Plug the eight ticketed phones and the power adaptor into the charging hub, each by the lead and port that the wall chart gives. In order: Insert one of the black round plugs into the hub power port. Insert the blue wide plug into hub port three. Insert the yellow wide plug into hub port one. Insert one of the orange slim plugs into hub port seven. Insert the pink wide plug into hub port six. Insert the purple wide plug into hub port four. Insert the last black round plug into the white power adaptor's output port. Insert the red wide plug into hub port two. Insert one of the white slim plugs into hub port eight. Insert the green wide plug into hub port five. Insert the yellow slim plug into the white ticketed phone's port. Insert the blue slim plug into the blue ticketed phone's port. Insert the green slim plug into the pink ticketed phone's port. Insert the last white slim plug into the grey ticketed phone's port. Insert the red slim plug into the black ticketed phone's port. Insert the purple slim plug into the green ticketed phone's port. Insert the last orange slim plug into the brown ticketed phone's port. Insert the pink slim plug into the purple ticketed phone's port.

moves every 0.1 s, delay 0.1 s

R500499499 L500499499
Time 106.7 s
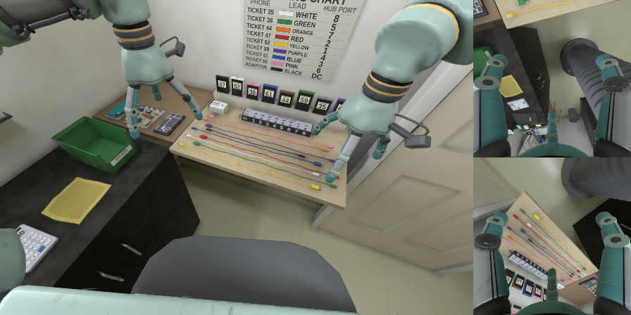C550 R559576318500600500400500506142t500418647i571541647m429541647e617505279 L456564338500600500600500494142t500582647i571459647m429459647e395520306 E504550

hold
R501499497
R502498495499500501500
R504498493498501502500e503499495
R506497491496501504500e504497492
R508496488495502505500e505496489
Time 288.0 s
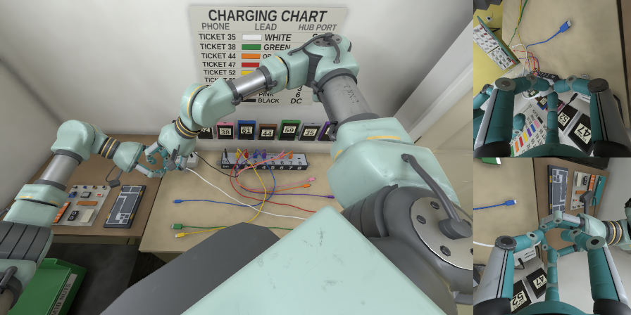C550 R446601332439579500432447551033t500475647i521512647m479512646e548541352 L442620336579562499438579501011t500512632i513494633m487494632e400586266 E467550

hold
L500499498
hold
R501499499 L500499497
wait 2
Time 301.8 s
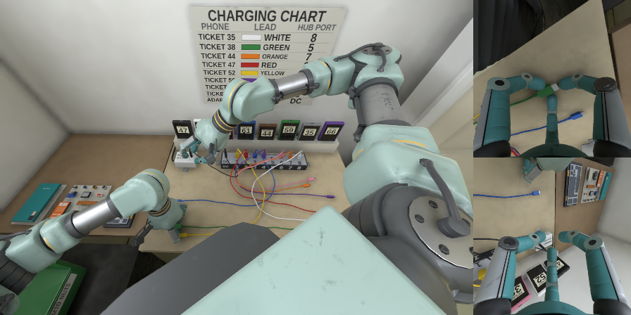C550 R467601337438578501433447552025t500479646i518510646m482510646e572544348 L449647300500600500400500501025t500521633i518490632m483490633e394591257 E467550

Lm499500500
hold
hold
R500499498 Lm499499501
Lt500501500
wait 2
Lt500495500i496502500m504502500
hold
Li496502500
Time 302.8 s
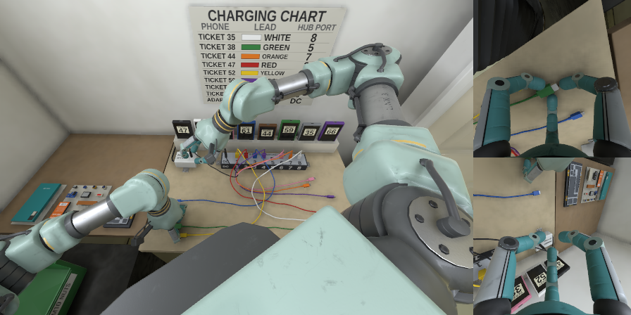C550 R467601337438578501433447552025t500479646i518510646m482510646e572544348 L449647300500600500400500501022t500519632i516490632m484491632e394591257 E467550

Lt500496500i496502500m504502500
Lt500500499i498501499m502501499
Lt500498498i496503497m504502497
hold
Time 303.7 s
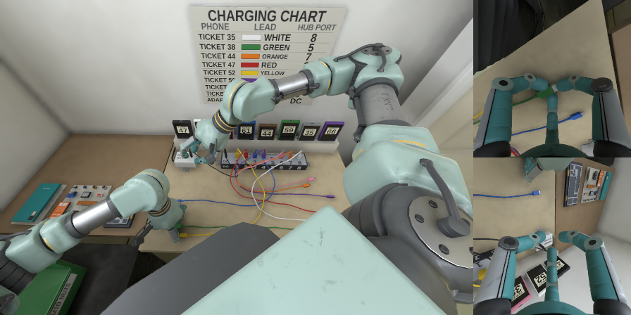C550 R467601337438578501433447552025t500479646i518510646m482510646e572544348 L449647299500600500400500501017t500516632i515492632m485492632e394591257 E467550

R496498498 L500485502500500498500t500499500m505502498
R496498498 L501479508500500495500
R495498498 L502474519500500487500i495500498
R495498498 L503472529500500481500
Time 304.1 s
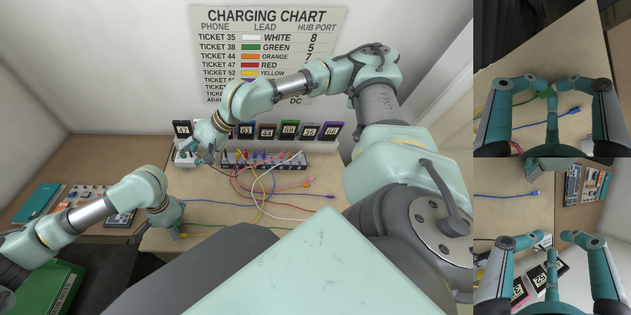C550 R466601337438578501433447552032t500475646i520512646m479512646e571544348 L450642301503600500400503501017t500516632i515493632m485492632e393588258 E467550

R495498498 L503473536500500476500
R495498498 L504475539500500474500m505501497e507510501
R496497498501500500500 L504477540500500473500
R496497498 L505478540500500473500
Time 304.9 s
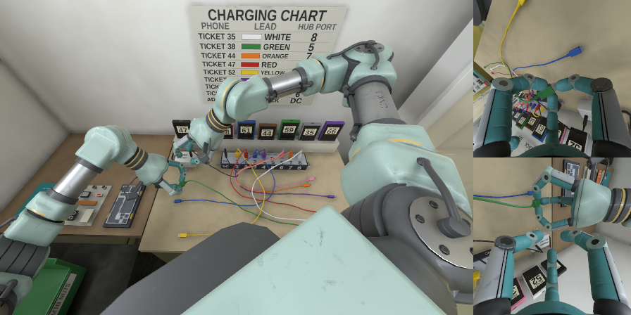C550 R463600337438578501433446551032t500475646i521512646m479512646e567543349 L455625329559580499420559501017t500516632i515492632m485492632e400591263 E467550

R496498498 L505482532500500478500
L504486524500500483500
L502492513
R499498497 L501495504
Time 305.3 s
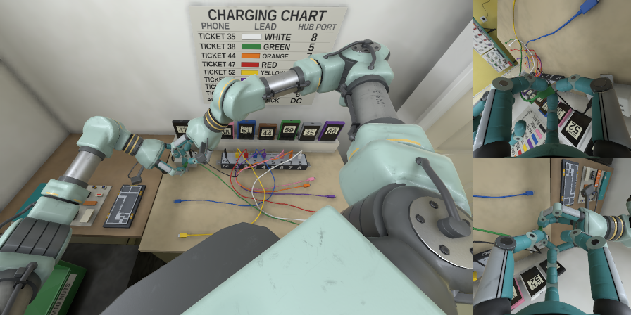C550 R462600337438579501433446551032t500475646i521512646m479512646e567543349 L457619340578563499437578501017t500516632i515492632m485492632e407588270 E467550

R499498497 Li494500497
L500498498501499500500t500501500
hold
Lt500499499i496502497m504502497
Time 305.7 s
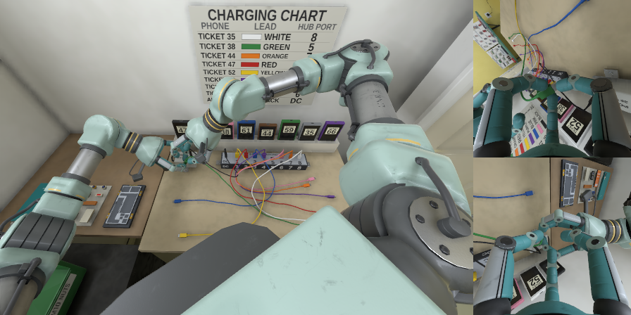C550 R462600337438578501433446551032t500475646i521512646m479512646e566543349 L457618341579561499439579501017t500516632i515492632m485492632e407588270 E467550

hold
R500500499500499499500t500504500i497498500m503499500
R500504502499499496500t500502499i498498499m503499499 Li496501498
R500509506498498493500t500506498i492495497m508496497 Lm504501498
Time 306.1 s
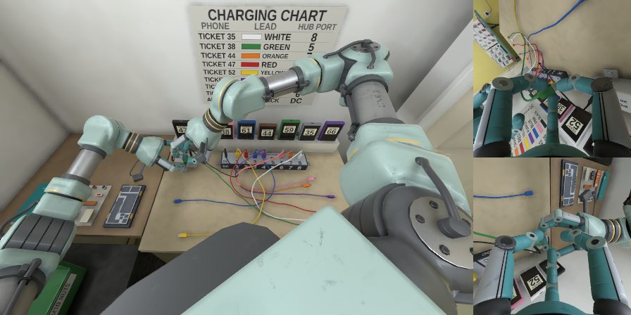C550 R462600337438579501432447551030t500477646i520512646m480512646e566543349 L457619341579561500439579501017t500516631i515493632m485493632e407588270 E467550

R500512509498498491500t500501500i499499500m501500500
R500514509498498491500t500505499i495497498m505497498
R499515507t500499501i502501502m498501502
R498516504499499497500t500501500i497499500m502498500
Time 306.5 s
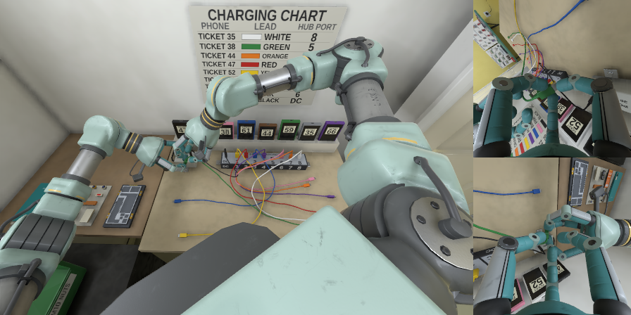C550 R462605340447584497426455551020t500481645i515509645m484509645e562542350 L457619341579561500439579501017t500516631i515493632m485493632e407588270 E467550

R497514501t500497501i503502502m497502502
R496510499t500499501i502501501m498501501
R496505498m498501501
hold
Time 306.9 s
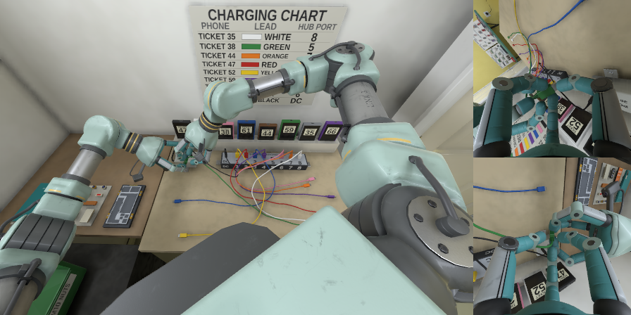C550 R461610341448585496425457551024t500479646i517510646m483510646e560545350 L457619341579562500438579501017t500516631i515493632m485493632e407588270 E467550

hold
Li495500498
R500499498
Rt500501500i499500500
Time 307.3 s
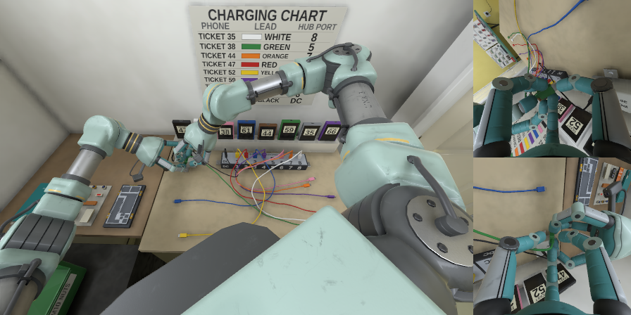C550 R461610341448585496425457551024t500480647i517510646m482510646e560545351 L457619341579561500439579501017t500516631i515492632m485493632e407588270 E467550

Rt500505500i496498500m504498500
hold
Rt500505500i496497500m504498500
Rt500505500i496497500m504498500
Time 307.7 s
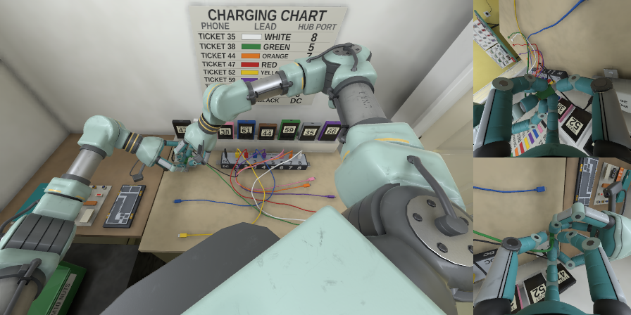C550 R461610341448585496425457551017t500484647i514509647m485509646e560545350 L457619341579561500439579501017t500516631i515492632m485493632e407588270 E467550

Rt500505500i496497500m504498500
Rt500505500i496498500m504497500
Rt500505500i495498500m504497500
Rt500505500i495498500m500499500
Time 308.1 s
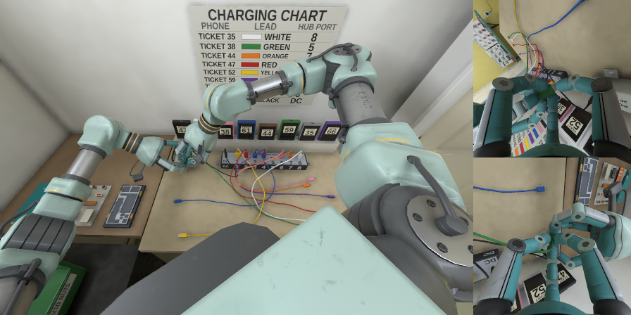C550 R461610341448585496425457551008t500489647i510506647m489507647e560545351 L457619341579562500438579501017t500516631i515492632m485493632e407588270 E467550

Rt500500499i495497500
Rt500504498i495497497m506496497
Rt500507496i492495494m510494495
Ri493495495
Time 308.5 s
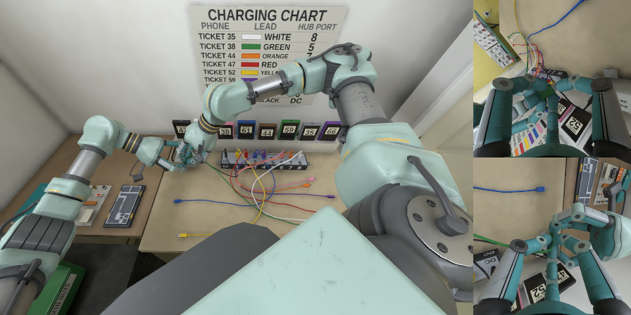C550 R461610341448585496425456551003t500491647i507505647m490505646e560545350 L457619341579562500438579501017t500516631i514492632m485493632e407588270 E467550

Rt500507497i492495495m509495496
Rt500508496m510495495 Lm505500498
Rt500509496i490494494m511494494
Ri489493493
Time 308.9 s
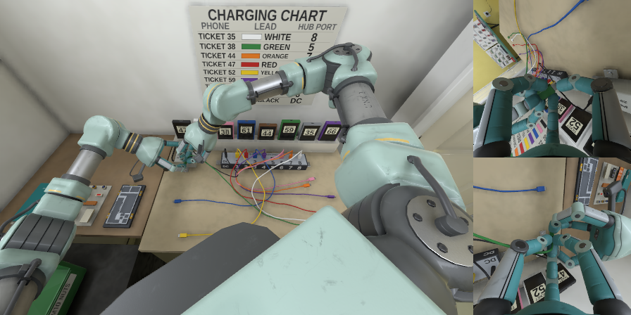C550 R461610341448585497426456551002t500492646i507505647m491505646e560545350 L457619341579561500439579501017t500516632i514492632m485493632e407588270 E467550

Rt500510495i488492492m512493493
Rt500511494i487492491m514492492 L500498498
Ri486491491m515491491 Lt500499500i498501499m502500499
Rt500512493i485490490m516491490 Lt500501500i499500500m499500500
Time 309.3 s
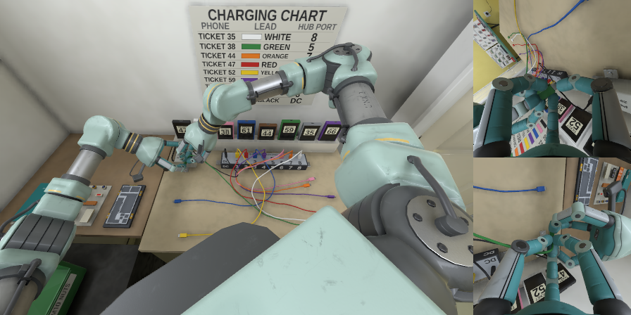C550 R461610341448585497426456551001t500493646i507505646m492505646e560545350 L457619341579561500439579501017t500516632i515492632m485493632e407588270 E467550

Rt500513493i484490489m516490489 Lt500502500i501499500m498499500
Rt500511494i486491491m514492491 Lt500503500i503498500m497498500
Rt500509496i489493493m512493493 Lt500504500i504498500m496497500
Li503498500m497498500
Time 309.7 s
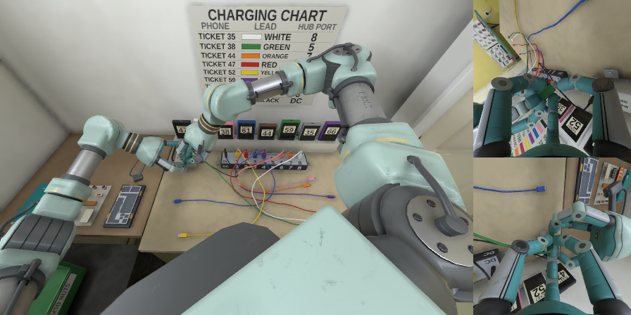C550 R461610341448585496425456551001t500493646i507505646m492505646e560545351 L457619341579561500439579501021t500519632i517491633m483492632e407588270 E467550

hold
Rt500509495 Lt500501500m499499500
L498497498m500498501
L495495498t500501501
R503497500500502499500 L488494498
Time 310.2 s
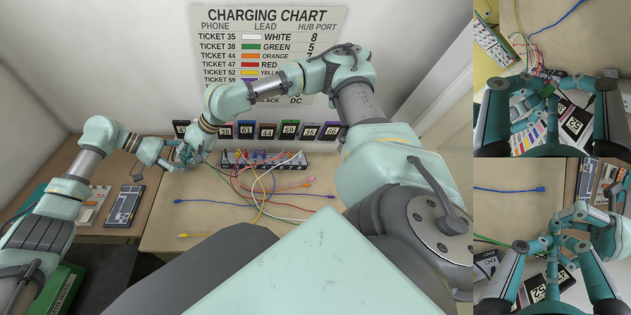C550 R461610341448585496425457551001t500493646i507505647m492505647e560545350 L457618341579561500439579501027t500521632i519489633m481490633e407588270 E467550

R508496501499506498500 L481495498
R519493504498514496500 L478496498
R531491507497522493500 L478497498
R541488510496528491500 L484498495500501501500
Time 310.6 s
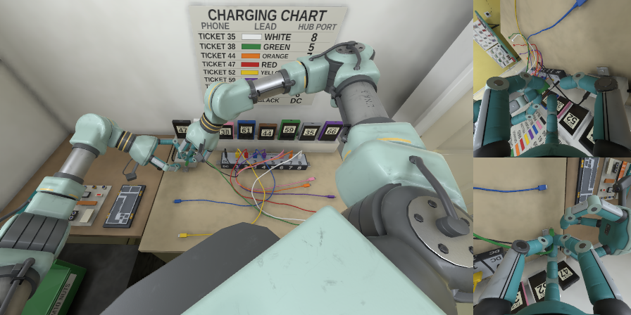C550 R465609342450587500430460558001t500493646i507505647m492505647e564542350 L451617341579561500439579501028t500522633i519489633m481489633e405586270 E467550

R545488511495531490500 L492499491500500504500
R546487511494531490500t500510494i487491491m514492491 L500500481500500509500
R546488512494531490500t500512494i485490490m515491490 L504502470500499515500
R548490513495531489500t500513493i484489489m517490489e520480490 L505503461500499519500
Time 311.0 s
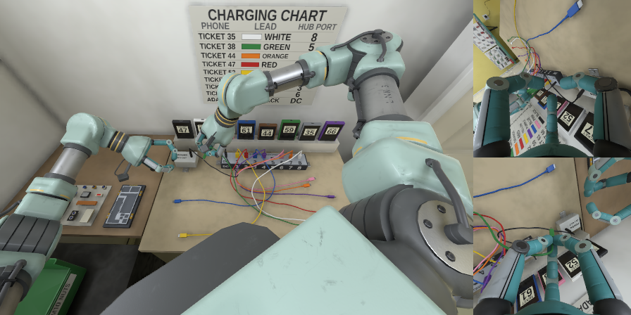C550 R481606347462592510452471583001t500493646i507505647m492505647e572536346 L448617337575566500434575501028t500522633i519489633m481489633e400587266 E467550

R551493514495531489500 L506504457500499521500
R555496515495531489500 L507504457499499521500
R558499517495530490500 L507504457499499521500
R559501518495529490500 L507504458499500522500
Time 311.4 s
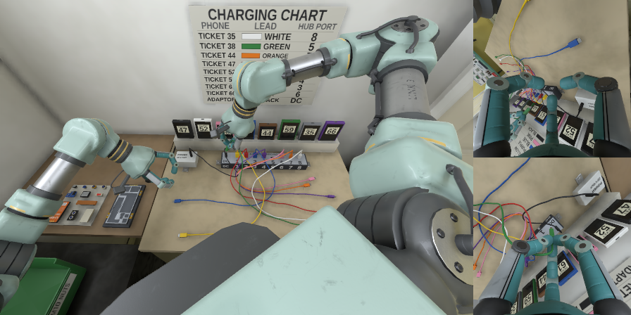C550 R500604353479597515483481597001t500493646i507505647m492505647e582531342 L450619324556583501417556499028t500522633i519489633m481489633e392586258 E467550

R560502518495529491500 L507504458500500522500e489487495
R559503517495529490500 L507505458500500522500e492485499
R558504517495529490500e522510488 L507505458500499521500e495483503
R550514514495528490500 L506505457499499522500e497478509
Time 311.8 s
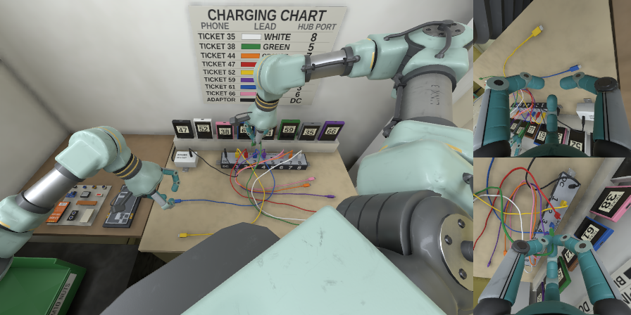C550 R521605360495599514516487598001t500493646i507505647m492505647e592533336 L451622309531595501405532498028t500522633i519489633m481489633e387582257 E467550

R539529511496526491500 L506505458499499522500
R524537507497521493500e495519506 L506504462499499520500
R511537503498514495500t500509495i488492492m512493492 L504504470499499516500
R503526500499508497500 L502502480499499510500
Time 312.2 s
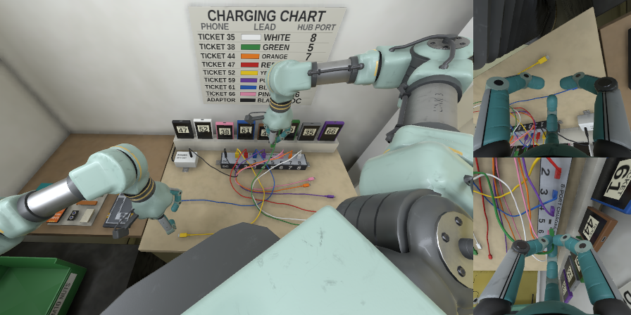C550 R534615364508599508543489590001t500493646i507505647m492505647e593540337 L453625296507600501400507497028t500522633i519489633m481489633e388573262 E467550

R500513498 L501500489
L500499494
hold
R500498498
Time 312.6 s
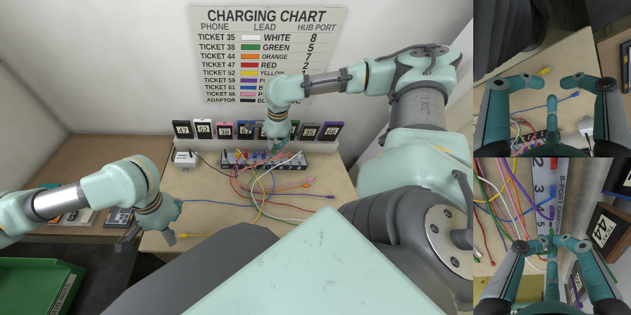C550 R535621364511599507547489587001t500493646i507505647m492505647e592541338 L453625292500600500400500496028t500522633i519489633m481489633e389571263 E467550

hold
hold
hold
L501499500
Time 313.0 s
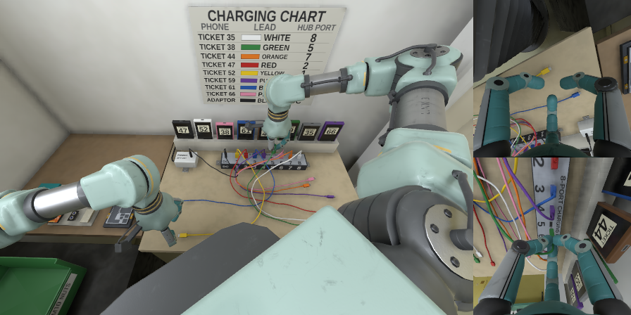C550 R535621364510599507547489587001t500493646i507505647m492505647e592541338 L453625292500600500400500496028t500522633i519489633m481489633e389571264 E467550

hold
hold
hold
R500503499500502500500
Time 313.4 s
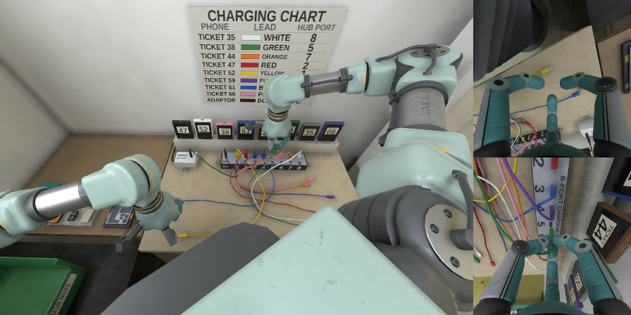C550 R535621364510599507547489587001t500493646i507505647m492505647e592541338 L453625292500600500400500496028t500522633i519489633m481489633e389571264 E467550

R500507499499504501500
R500510499499505501500
R500509499499505501500
R500507499
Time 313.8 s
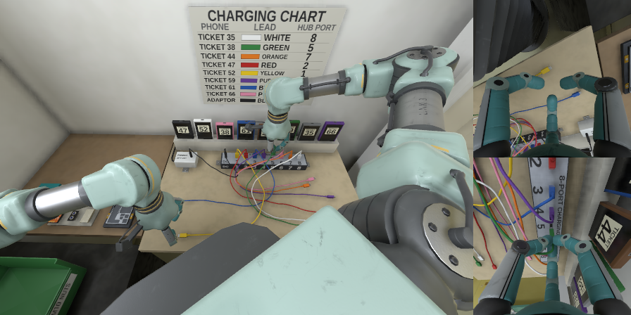C550 R535624364510599505552490585001t500493646i507505647m492505647e591542338 L453625292500600500400500496028t500522633i519489633m481489633e389571264 E467550

R499506499
R499505498
R499504498
R500504498
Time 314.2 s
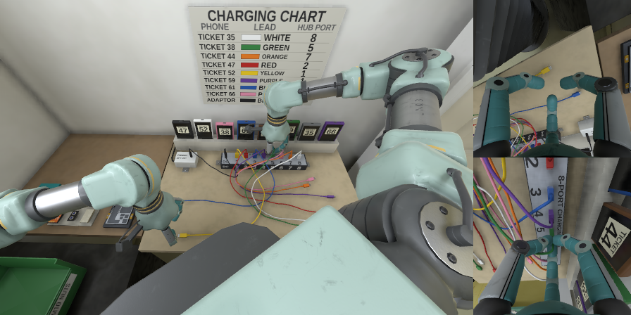C550 R534627364510599505553491584001t500493646i507505647m492505647e591543339 L453625292500600500400500496028t500522633i519489633m481489633e389571264 E467550

R500505498m513492492
R500506498t500511494i486490491m514491491
R500507498t500512493i485489489m516490489
R500509499i484489489m517490489
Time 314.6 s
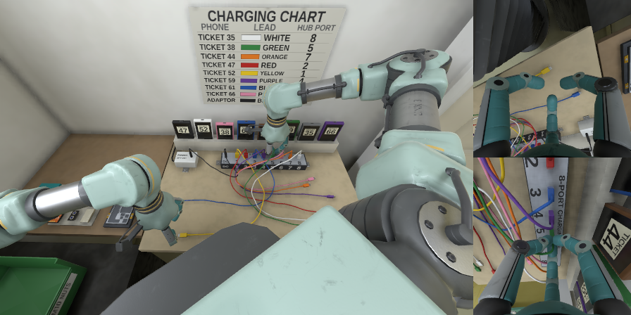C550 R534628365510599505553490584001t500494646i507506647m492505647e590544339 L453625292500600500400500496028t500522633i519489633m481489633e389571264 E467550

R500510499
hold
hold
hold
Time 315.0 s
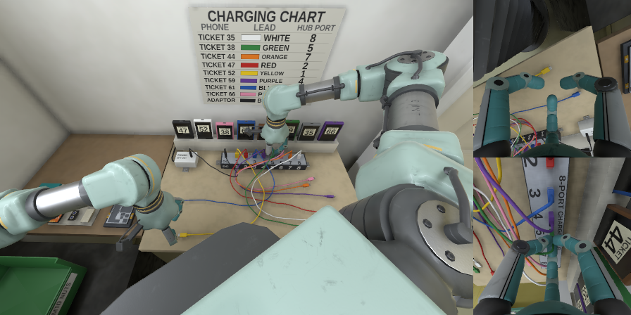C550 R534629365510599505553490585001t500494646i507505647m492505646e590544340 L453625293500600500400500496028t500522633i519489633m481489633e389571265 E467550

R500502498m516490490 L500502499t500499499i499500499m501501499
R500499498t500504497i492494494m509495494 L501505499t500497499i496502498m504502498
R500498498t500493499i504501498m497501498 L501509499t500496500i497501500m503502500
R500497498t500487501i511505500m491505500 L501512499t500499499i498501499m502501499
R500491498t500486501i512506501m490506501 L501513498t500499501i499500501m501500501
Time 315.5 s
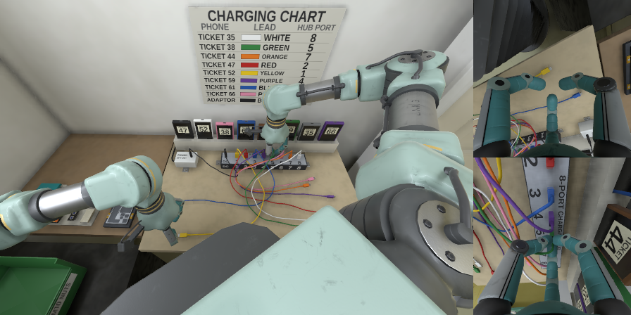C550 R535629364510599505553491585004t500490645i508505645m491505645e590544339 L454628292500600500400500496022t500519632i516491632m484491632e390574263 E467550

R500481497501500501500m489506502 L502513497t500499499i498501499m502501499
R499462492502495502500t500497500i504502500m492505501 L502513497t500499501i500500501m500500501
R497447487503490504500i501500500m494503501 L502514498t500499499i498501499m503502499e505517497
R485446482505481507500m499500500 L502514499501500501500t500500501i500500501m499500501e504518496
